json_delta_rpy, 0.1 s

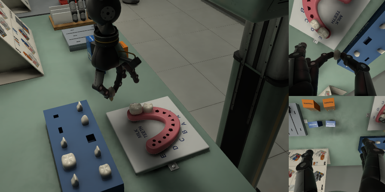R 442 -301 271, 0 0 -100, 0 100 0, 126, tips 0 -75 145, 23 74 147, 0 74 147, -23 74 147. L 437 -32 127, 0 -1 -100, 89 45 0, 13, tips 0 17 145, 23 -84 143, 0 -14 146, -23 -81 144. Base. Camera 632 580 599, -35 -71 -61, -90 44 0

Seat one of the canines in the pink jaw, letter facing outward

{"left": {"position": {"x": -23.8, "y": 8.2, "z": -0.4}, "rotation": {"roll": 0.2, "pitch": -0.1, "yaw": 3.4}, "grip": 0.00}}
